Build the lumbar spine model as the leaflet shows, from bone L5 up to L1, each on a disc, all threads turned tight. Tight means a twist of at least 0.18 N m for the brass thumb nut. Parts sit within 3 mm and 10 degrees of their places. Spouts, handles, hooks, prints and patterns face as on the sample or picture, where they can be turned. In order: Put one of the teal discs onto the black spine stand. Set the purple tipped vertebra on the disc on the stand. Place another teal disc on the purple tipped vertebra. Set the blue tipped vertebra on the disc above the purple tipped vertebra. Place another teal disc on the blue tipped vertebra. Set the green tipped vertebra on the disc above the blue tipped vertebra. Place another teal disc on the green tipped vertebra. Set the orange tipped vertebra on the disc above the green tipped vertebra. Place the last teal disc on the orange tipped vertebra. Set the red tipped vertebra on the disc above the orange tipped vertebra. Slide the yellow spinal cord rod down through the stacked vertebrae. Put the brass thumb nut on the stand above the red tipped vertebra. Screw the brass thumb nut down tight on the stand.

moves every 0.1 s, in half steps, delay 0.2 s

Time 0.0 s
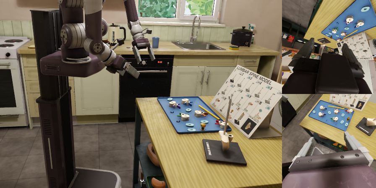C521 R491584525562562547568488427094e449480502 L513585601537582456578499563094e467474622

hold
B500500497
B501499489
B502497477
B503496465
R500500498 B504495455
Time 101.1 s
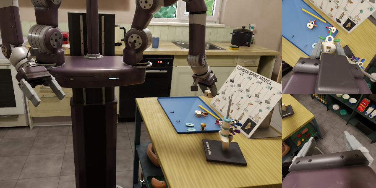C521 R429584439565562456453488412094e394480471 L591598520552578534556500417045e543488505

L519448453498540500500
L521446451498540500500
L519446451500540500500
L519448453500538500500
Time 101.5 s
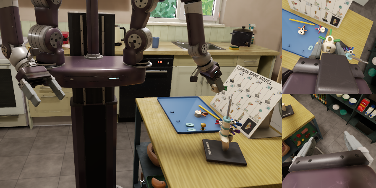C521 R429584439565562456453488412094e394480471 L595587510559578518530500405045e535480507

L517454457498534500500
L512466469498524500500
L507478480500516498500
L505488490
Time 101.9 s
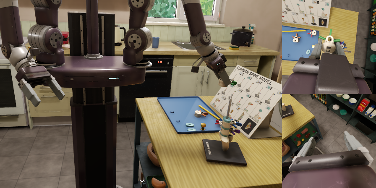C521 R429584439565562456453488412094e394480471 L598580503562578506510500401045e528475509

L500494498500502500500
L500498500
hold
hold
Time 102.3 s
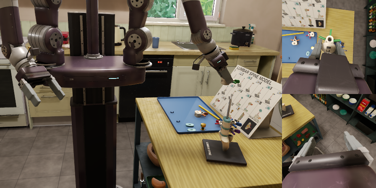C521 R429584439565562456453488412094e394480471 L599578502562578504507500400045e528474509

L499500490500502500500
L500500476500506500500
L501502454498514500500
L503502434498518500500
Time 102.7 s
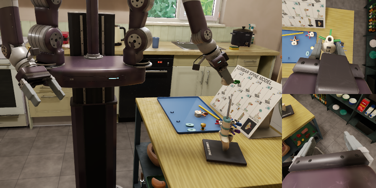C521 R429584439565562456453488412094e394480471 L599579498562578503504500400045e528475508

L501504424500520500500
L501504426500520500500
L502502442498516500500
L501500462498510500500
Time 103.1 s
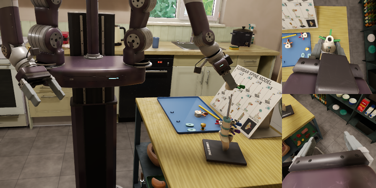C521 R429584439565562456453488412094e394480471 L600580485562578495492500400045e530476503

L499498482
L498498496500502500500
hold
hold
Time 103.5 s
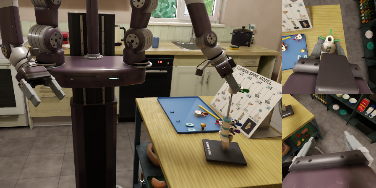C521 R429584439565562457453488412094e394480471 L600580480562578492487500401045e531477501

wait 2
L498500500
L498504500
L498508502
L500508502
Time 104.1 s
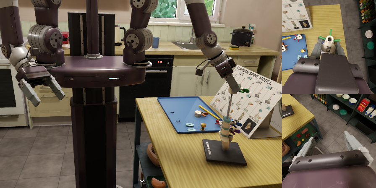C521 R429584439565562457453488412094e394480471 L600581480562578492488500401045e531477501

L500508500
L498510500
L498510502
L498510502
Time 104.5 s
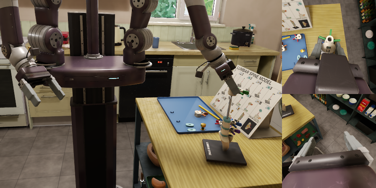C521 R429584439565562457453488412094e394480471 L600583480562578492488500401045e532479500

L498510502
L500510500
L498510500
L498510500
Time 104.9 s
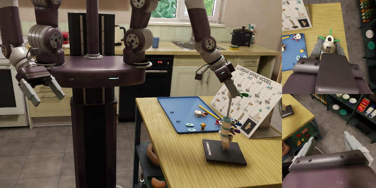C521 R429584439565562457453488412094e394480471 L600585480562578492488500401045e533480500

L498510500
L498510502
L500508502
L500508502
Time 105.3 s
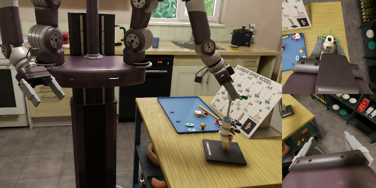C521 R429584439565562457453488412094e394480471 L600588480562578492488500401045e535482499

L498506502
L498502500
hold
hold
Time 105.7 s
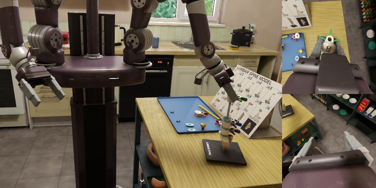C521 R429584439565562457453488412094e394480471 L600590480562578492488500401045e535483499

hold
L498508502
L498520502
L498540500
L498554500
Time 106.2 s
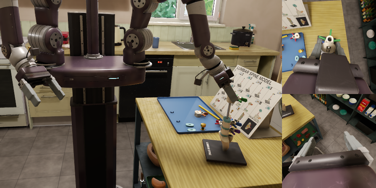C521 R429584439565562457453488412094e394480471 L600593480562578492488500401045e536485498

L500562500
Re500500498 L498560500e523552490
L498550502
L498534502
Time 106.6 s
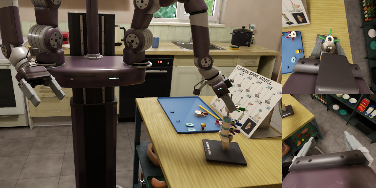C521 R429584439565562456453487412094e394480471 L600606480562578492488500401045e542494495

L498520500
L498514500500500500516
hold
hold
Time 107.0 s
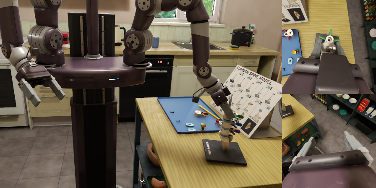C521 R429584439565562456453487412094e394480471 L600610480562578492488500401061e544499494

hold
L498498502
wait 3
L488492501
L474484504
L453474507
